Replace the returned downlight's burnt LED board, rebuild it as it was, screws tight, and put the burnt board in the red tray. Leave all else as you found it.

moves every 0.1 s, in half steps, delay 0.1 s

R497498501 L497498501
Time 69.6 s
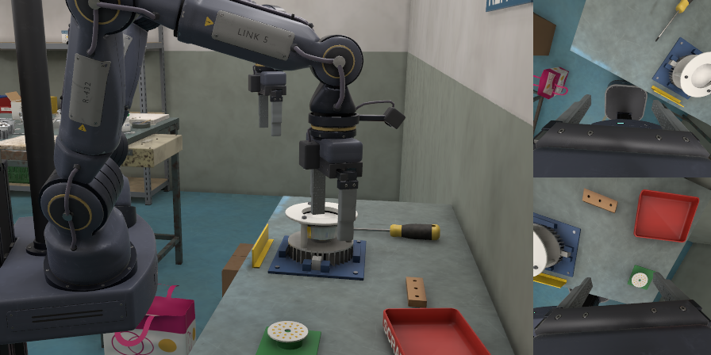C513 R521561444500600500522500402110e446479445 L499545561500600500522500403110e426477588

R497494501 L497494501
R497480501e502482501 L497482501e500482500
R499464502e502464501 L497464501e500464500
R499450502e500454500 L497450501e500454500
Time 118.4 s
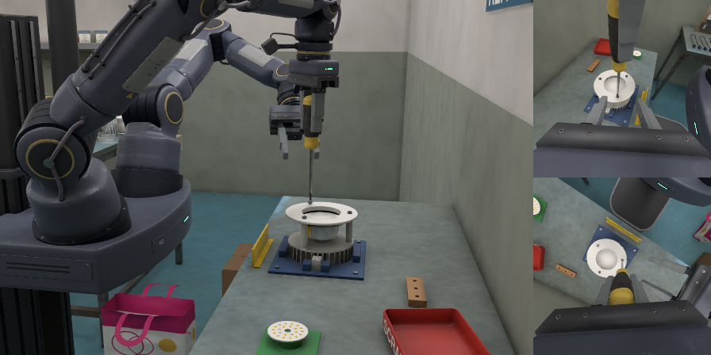C513 R519538518498600499466500594029e474474454 L515553532507557418400500491052e463497637

R498498499500624500500
R498498499500624500500
R498498499500626500500
R499496497501624498500
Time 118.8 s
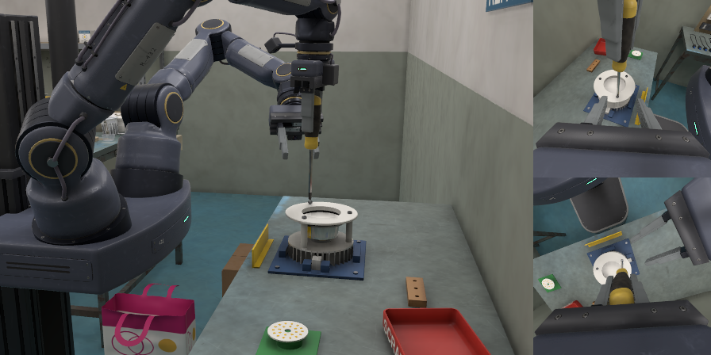C513 R519538518498600502552500585029e470470457 L515553532507557418400500491052e463496637

R498498499500624500500
R498498499500624500500
R498500499500628500500
R499498497501626498500
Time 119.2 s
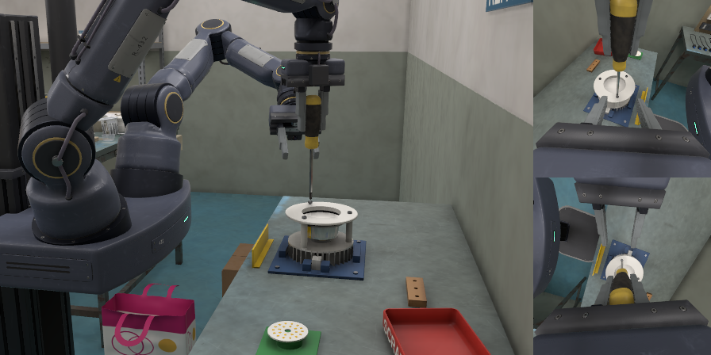C513 R519538518500600502599500513029e465465461 L515553532507557418400500491052e463496637

R499498497503624499500
R497498497502624501500
R497498497500626500500
R498498499500626500500
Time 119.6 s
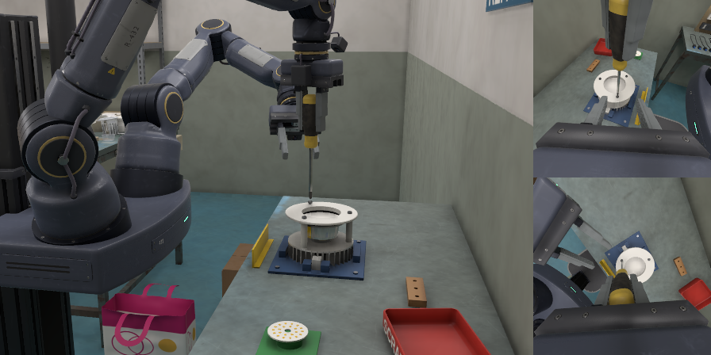C513 R519538518502600502572500431029e460462466 L515553532507557418400500491052e463496637

R498498499500626500500e487494523
R497498497502622501500
R498498495502624501500
R497498497501628498500
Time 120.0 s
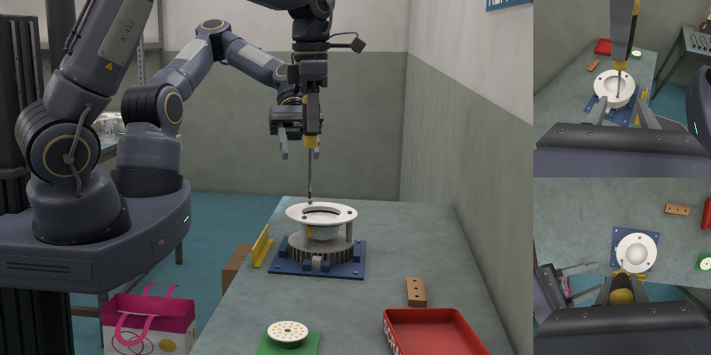C513 R519537518502600499479500402029e457460472 L515553532507557418400500491052e463497637

R496498498500624500500
R496498498500624500500
R497498497500626500500
R496500498500624500500
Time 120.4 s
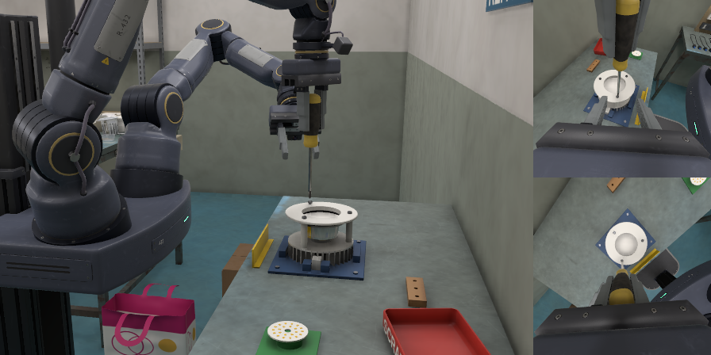C513 R519537518501600497416500446029e454459477 L515553532507557418400500491052e463497637

R496500498501624498500
R496498498501624498500
R496498498501624498500
R498498499500624500500
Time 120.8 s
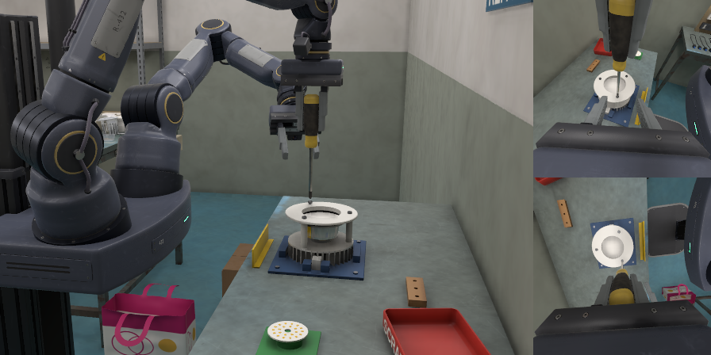C513 R519537518499600498405500533029e452459484 L515553532507557418400500491052e463497637

R498500499500614500500
R498506499500576500500e491504533
R496512498500520500500
R496508498500454500500
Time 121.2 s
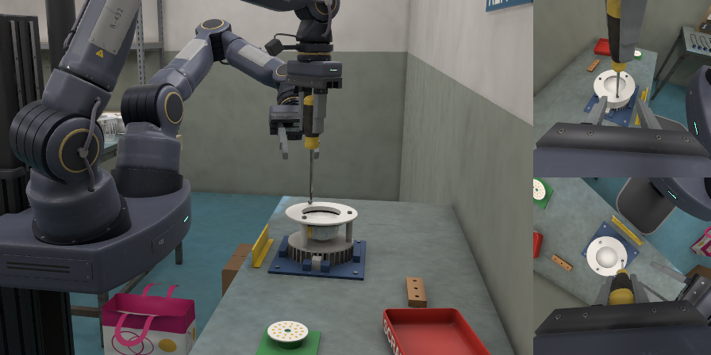C513 R519539518498600498445500584029e449459490 L515553532507557418400500491052e463496637

R499502497501404498500
R499500497501382498500
R499500497500374500500
R499500497500374500500
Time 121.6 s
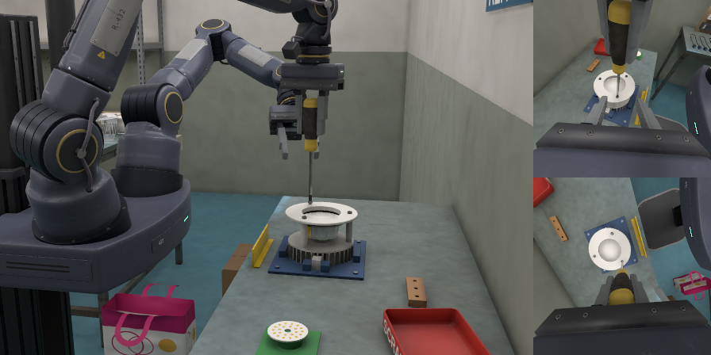C513 R519539518499600497405500532029e451459487 L515553532507557418400500491052e463496637

R499500497500374500500
R499500497500374500500
R498500499500376500500
R498500499500376500500
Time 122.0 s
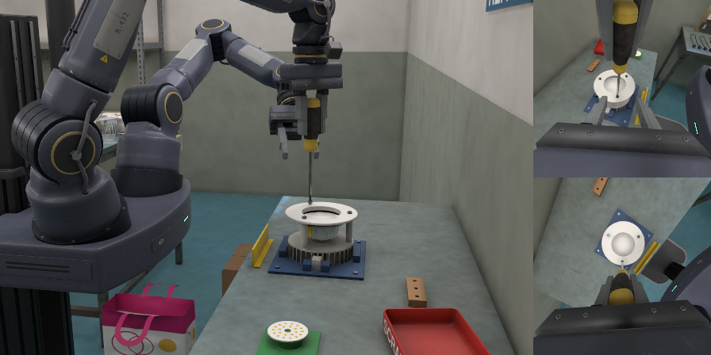C513 R519539518502600497416500445029e453459480 L515553532507557418400500491052e463496637

R498500499499376502500
R498500499499374502500
R496500498500374500500
R496500498498374499500
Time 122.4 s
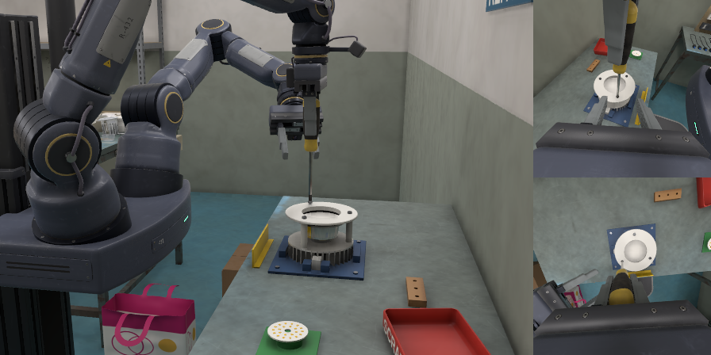C513 R519539518503600500490500400029e456460473 L515553532507557418400500491052e463496637

R496500498498374499500
R498500499497374501500
R497498497497374501500
R497498497498374499500
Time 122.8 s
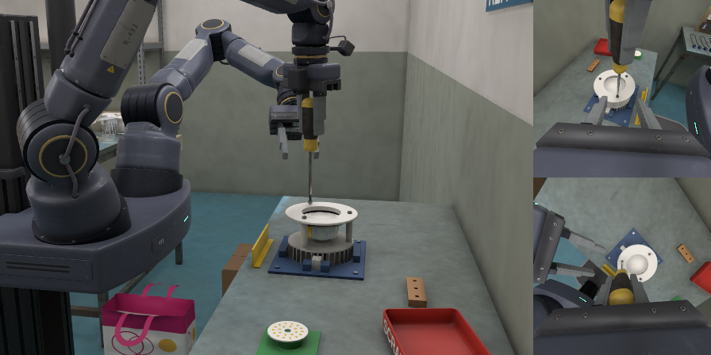C513 R519539518502600502572500430029e460461467 L515553532507557418400500491052e463496637

R497498497498374499500
R497498497498376499500
R499500497496376498500
R497500497496376498500
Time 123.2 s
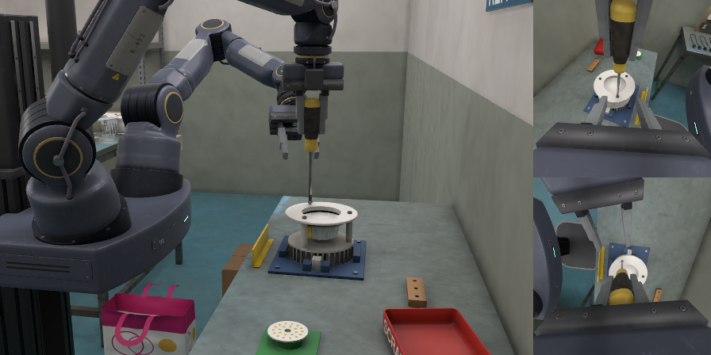C513 R519539518500600504599500513029e464464462 L515553532507557418400500491052e463496637

R497498497499374497500
R497498497499374497500
R499498497499376497500
R499498497499374497500
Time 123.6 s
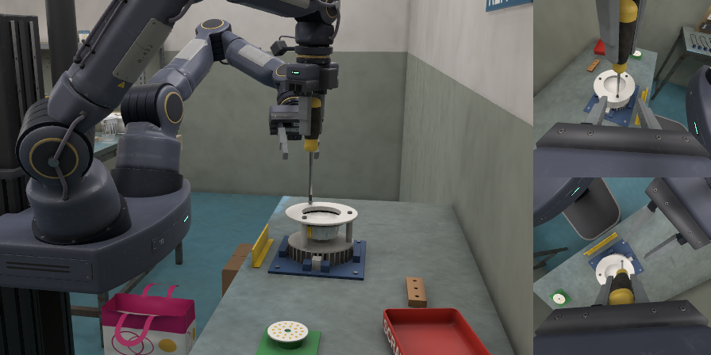C513 R518539518498600502552500586029e469468458 L515553532507557418400500491052e463496637

R499500497499376497500
R499500497499376497500e525528483
R499498497501384498500
R501498498501424498500
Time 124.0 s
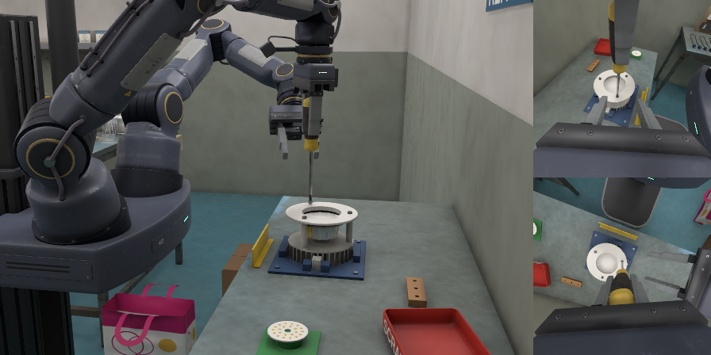C513 R518539518497600499467500594029e474473455 L515553532507557418400500491052e463496637

R498498499501468498500
hold
hold
R498492499
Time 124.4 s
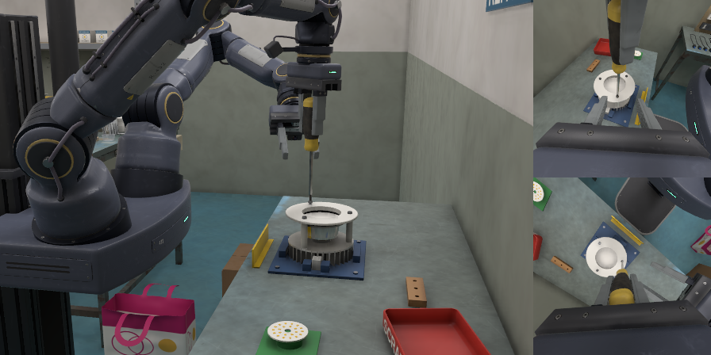C513 R519539517497600498446500584029e475475454 L515553532507557418400500491052e463496637

R498486499500508500500
R498486499500550500500
R498494499500596500500
R498498499500618500500
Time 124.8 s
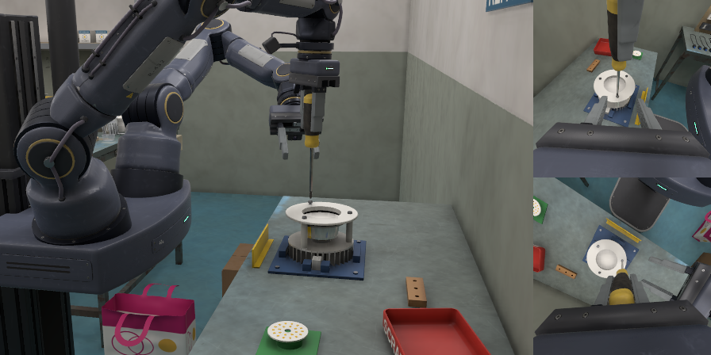C513 R519537518497600499466500594029e474474455 L515553532507557418400500491052e463496637

R496498498502626501500
R496498498502626501500
R498498499500624500500
R500498500500626500500
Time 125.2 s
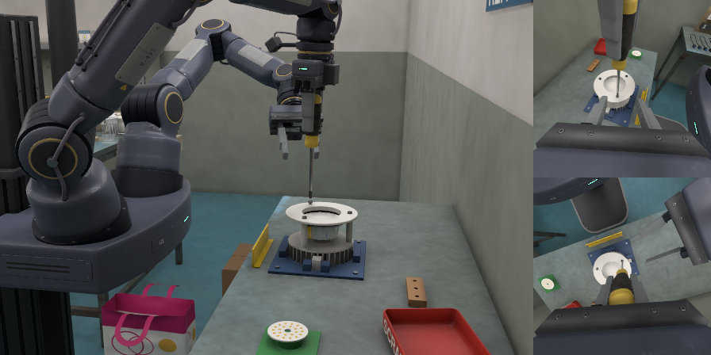C513 R519537518497600502552500585029e470470457 L515553532507557418400500491052e463496637

R498498499500624500500
R498498499500624500500
R498498499500626500500
R499498497500622500500
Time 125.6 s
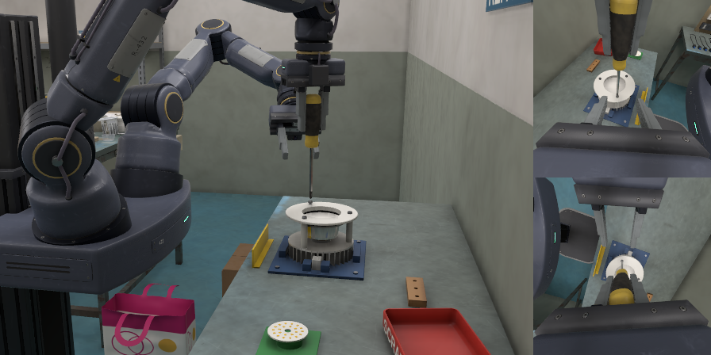C513 R519537518500600503599500513029e465465461 L515553532507557418400500491052e463496637

R499498497501626498500
R497498497500624500500
R497498497500626500500
R499498497502626501500
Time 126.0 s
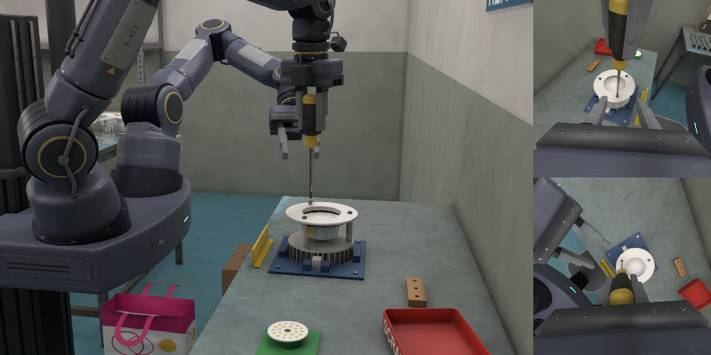C513 R519537518503600502572500431029e460462466 L515553532507557418400500491052e463496637

R498498499501626498500
R499498497501626498500
R497498497500628500500
R497498497502624501500
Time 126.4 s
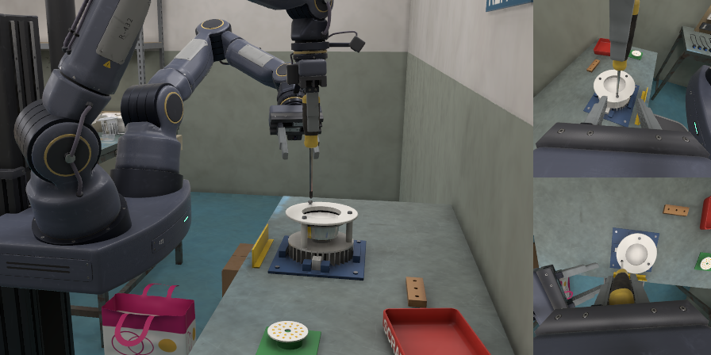C513 R519537518504600499490500401029e456459472 L515553532507557418400500491052e463496637

R496498498502624501500
R496498498501626498500
R496498498501624498500
R496498498500626500500
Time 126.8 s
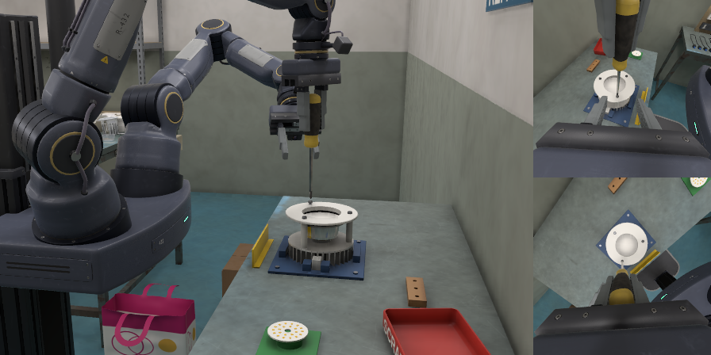C513 R519537518502600497416500446029e454459478 L515553532507557418400500491052e463496637

R496498498500624500500e496504527
R496498498500624500500
R496498498501624498500
R496500498501626498500
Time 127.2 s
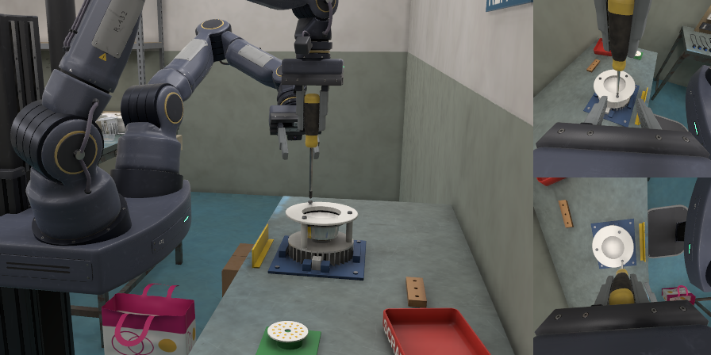C513 R519537517499600497409500541029e451459486 L515553532507557418400500491052e463497637

R496500498500618500500e487504538
R496506498500576500500
R496512498500522500500e496504522
R497510497500458500500e502502501
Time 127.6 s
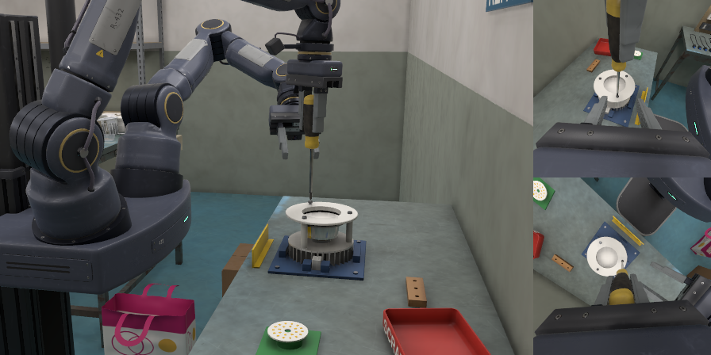C513 R519538518497600498445500584029e450460491 L515553532507557418400500491052e463496637

R499502497500408500500e508498482
R499500497500384500500
R499500497500376500500
R499500497500380500500
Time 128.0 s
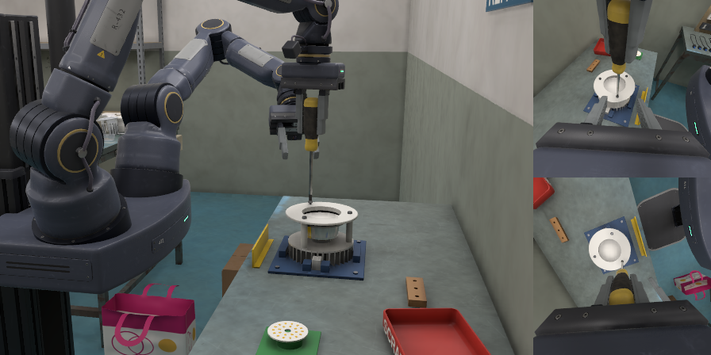C513 R519539518499600497406500534029e451459489 L515553532507557418400500491052e463496637

R499500497500382500500
R499500497500380500500
R499500497498382499500
R498500499498378499500
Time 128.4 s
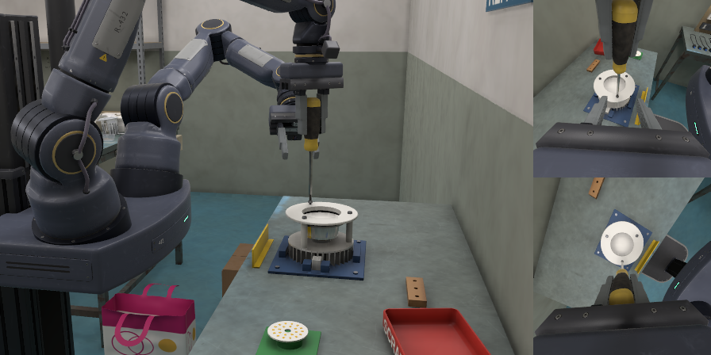C513 R519539518502600497413500451029e453459482 L515553532507557418400500491052e463496637

R498500499498380499500
R499500497500380500500
R499500497500380500500
R498500499498378499500
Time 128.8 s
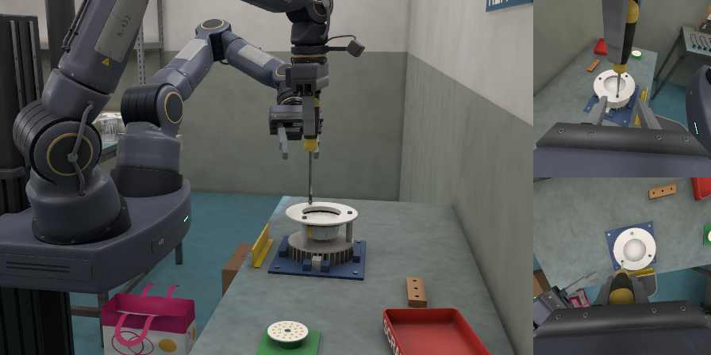C513 R519539518504600500480500402029e455459475 L515553532507557418400500491052e463496637

R497500501498380499500
R498500499498382499500
R498500499500380500500
R498500499498380499500
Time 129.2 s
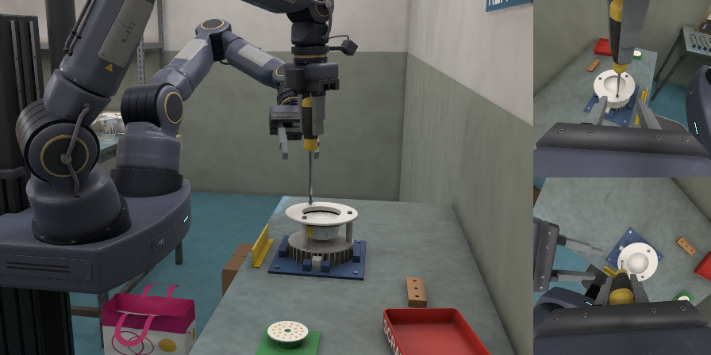C513 R519539518503600503570500428029e459461467 L515553532507557418400500491052e463496637

R496500498498380499500
R496500498498378499500
R497500497500380500500
R498500499500380500500
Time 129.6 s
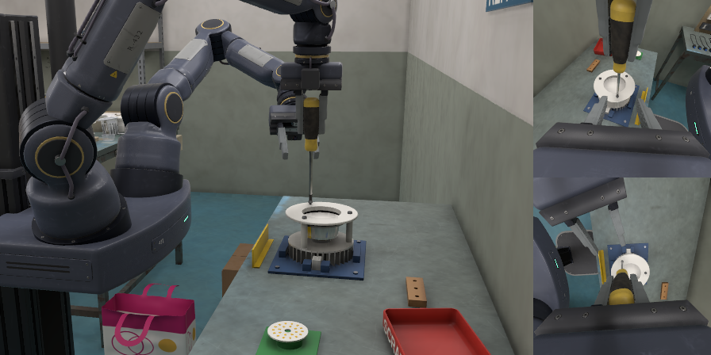C513 R519539518500600503600500497029e463463463 L515553532507557418400500491052e463496637

R496500498498382499500
R496500498498380499500
R497500497500386500500
R499500497500428500500
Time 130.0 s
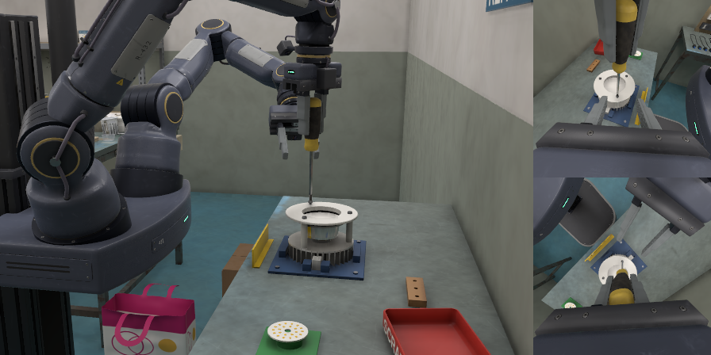C513 R519539518498600502569500573029e467467460 L515553532507557418400500491052e463496637

hold
R498500499501496498500
hold
hold
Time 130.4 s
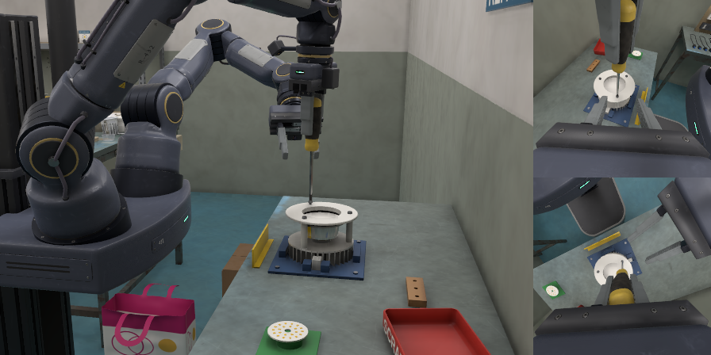C513 R519539518497600502551500586029e469469459 L515553532507557418400500491052e463496637

R498492499
R498482499500508500500
R497478497500548500500
R496484494500594500500
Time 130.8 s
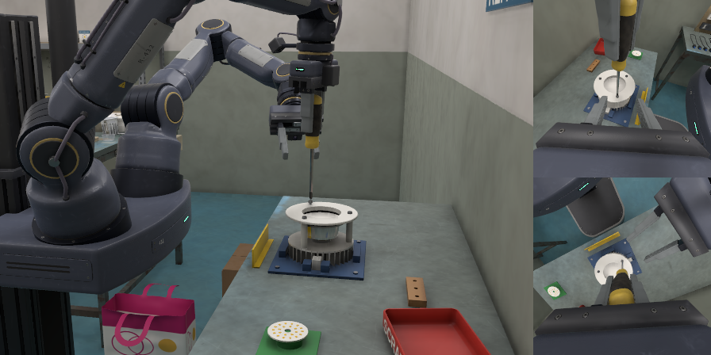C513 R519537518497600502555500583029e469469459 L515553532507557418400500491052e463496637

R497490488501620498500
R496494485501624498500
R494496480502624501500
R494498475502622501500
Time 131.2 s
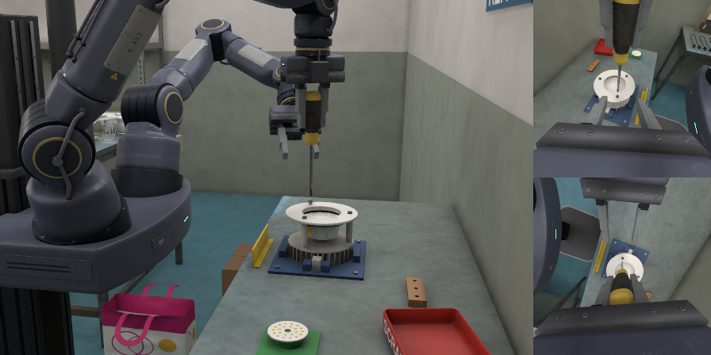C513 R518536516500600504599499515029e463464460 L515553532507557418400500491052e463496637

R494500471500626500500
R492498470500626500500
R493498468500622500500
R492498465500624500500
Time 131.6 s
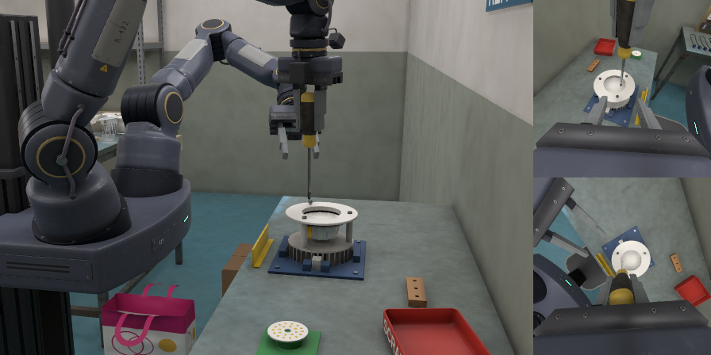C513 R518536510503600503574500432029e456460461 L515553532507557418400500491052e463496637

R492498465500624500500
R491498467502626501500
R491498467501626498500
R491498467501624498500
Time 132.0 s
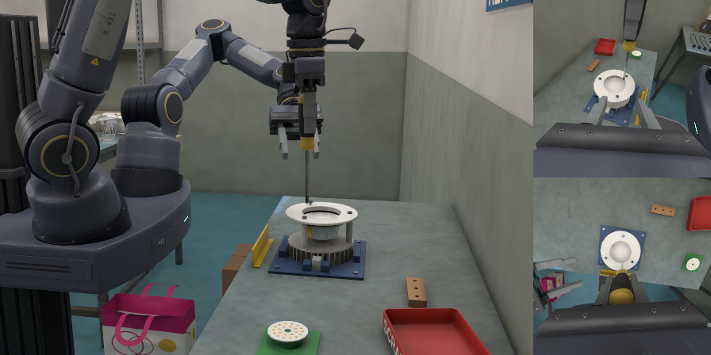C513 R516536503504600500493500400029e450457463 L515553532507557418400500491052e463496637

R492498470500622500500
R493498472502622501500
R493498477500626500500
R491498481500622500500
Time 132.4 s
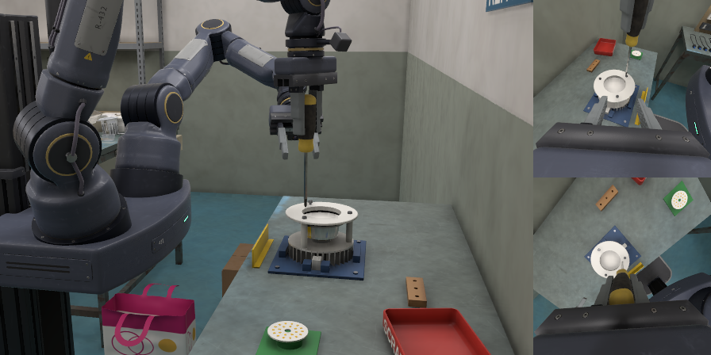C513 R515536498502600497419500441029e447455466 L515553532507557418400500491052e463496637

R493498486500624500500
R495500491501618498500
R495504496501604498500
R496508498500580500500
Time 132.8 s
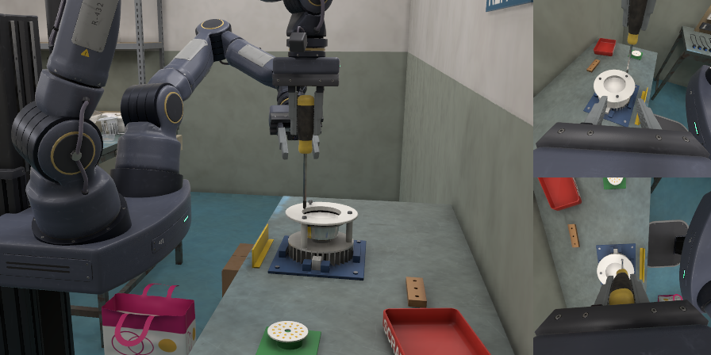C513 R515536495499600496403500523029e445454471 L515553532507557418400500491052e463496637

R496506498500548500500
R498500499500518500500
hold
hold
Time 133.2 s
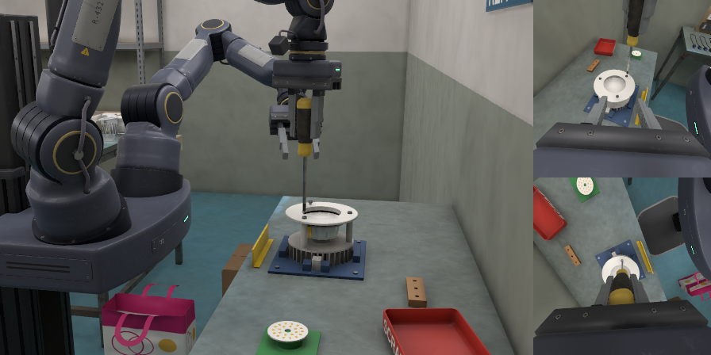C513 R514537495498600497414500551029e445454473 L515553532507557418400500491052e463496637

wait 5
R497506497500506500500
R497512497500512500500
R499516497500510500500
R498514499500496500500
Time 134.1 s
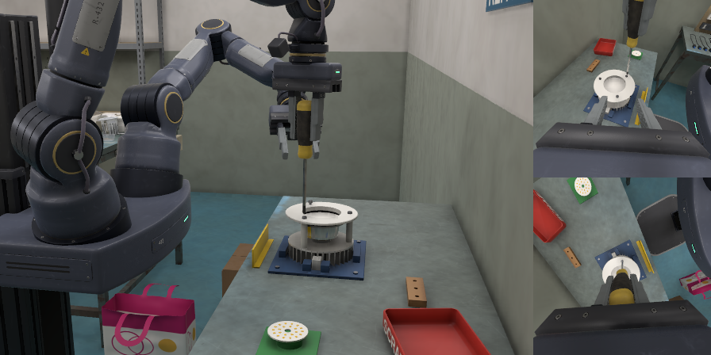C513 R514538495498600497416500554029e445454474 L515553532507557418400500491052e463496637

R498510499500452500500
R497504497500408500500
R499504497500384500500
R499502497500376500500
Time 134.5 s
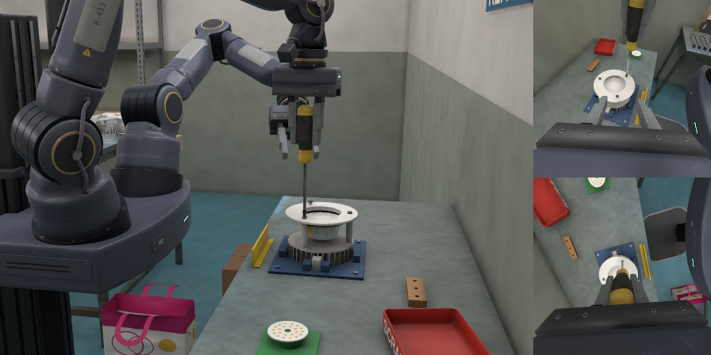C513 R515540495499600496404500526029e446455472 L515553532507557418400500491052e463496637

R499502497500378500500
R499502497500378500500
R498502499500376500500
R498502499500376500500
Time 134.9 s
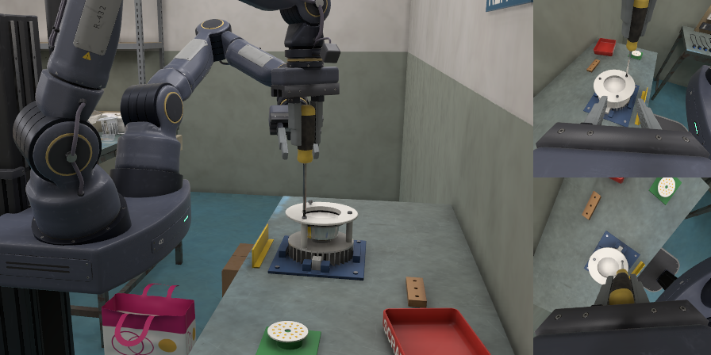C513 R515540495502600497424500435029e447455464 L515553532507557418400500491052e463497637

R498502499500376500500
R498502499500378500500
R498502499501378498500
R498502499501376498500
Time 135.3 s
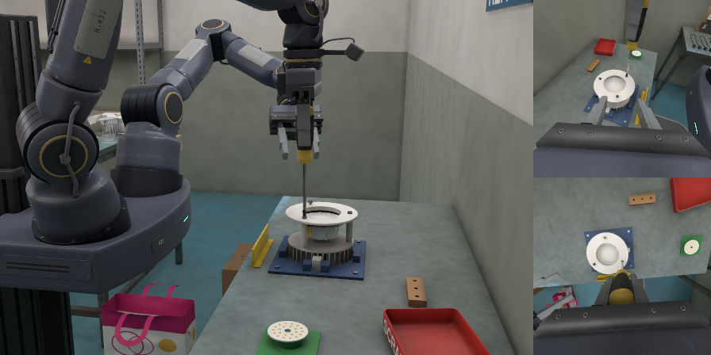C513 R515540495504600500502500400029e448456458 L515553532507557418400500491052e463497637

R498502499501376498500
R498502499500376500500
R497502501501376498500
R497502501501378498500
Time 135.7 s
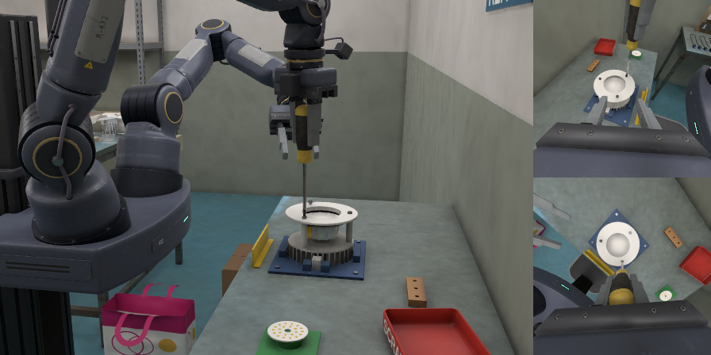C513 R515540495502600503571500430029e450458454 L515553532507557418400500491052e463497637

R497502501501374498500
R498502499501376498500
R498502499501376498500
R496502498501376498500
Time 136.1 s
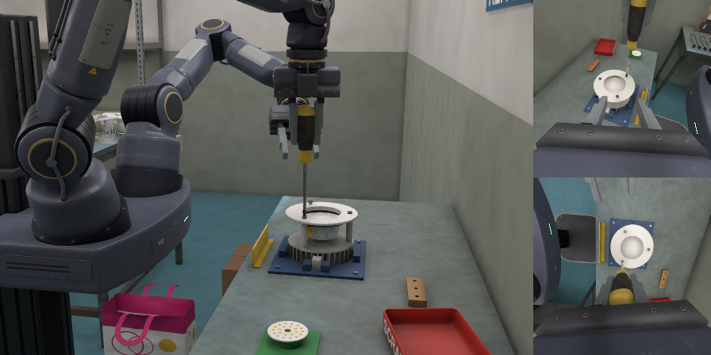C513 R515540496499600504600500509029e453460449 L515553532507557418400500491052e463496637

R496502498501376498500
R498502499501376498500
R498502499500378500500
R498502499500378500500
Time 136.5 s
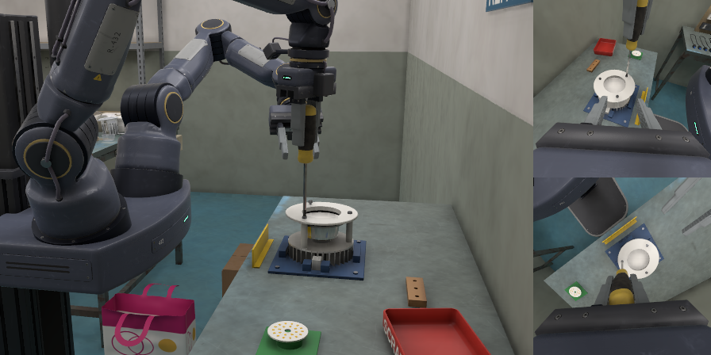C513 R514540495497600502556500583029e457463446 L515553532507557418400500491052e463496637

R499502497501378498500
R497502497503386499500
R499502497502426501500
R498502499500468500500
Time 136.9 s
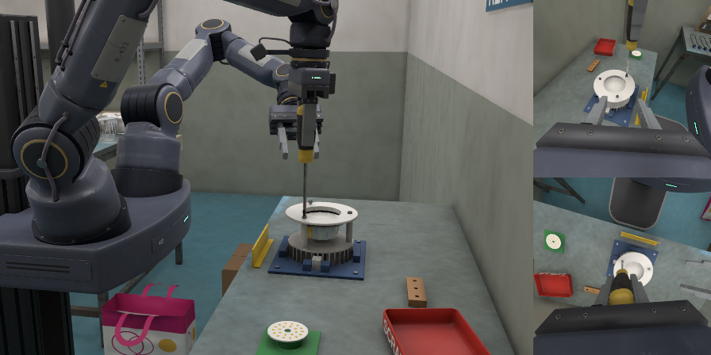C513 R514540495496600499475500597029e461467442 L515553532507557418400500491052e463496637

hold
hold
R498494499
R498488499500508500500
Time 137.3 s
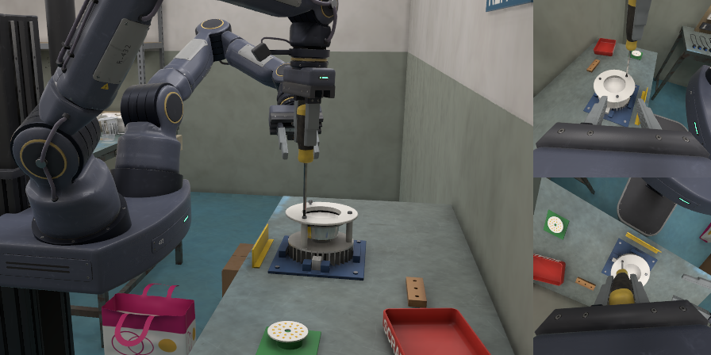C513 R514540495496600498462500592029e462468442 L515553532507557418400500491052e463496637

R496488498501550498500
R496494498501596498500
R498496499502618501500
R497498501502626501500
